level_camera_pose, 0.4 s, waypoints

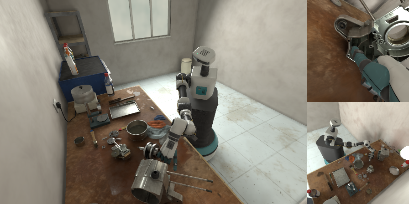R 53 738 475, -16 99 -6, -45 -12 -88, 0, tips 66 95 79, 23 50 62, 5 48 62, -12 46 62, -24 49 81. Camera 786, -2 56 83, 100 4 0
R513684369484599494455488412000t500500500i500500500m500500500r500500500l500500500

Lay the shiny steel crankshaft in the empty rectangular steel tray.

R506662383476597499448486416000t499501500i500500498m500501498r499500497l496499494
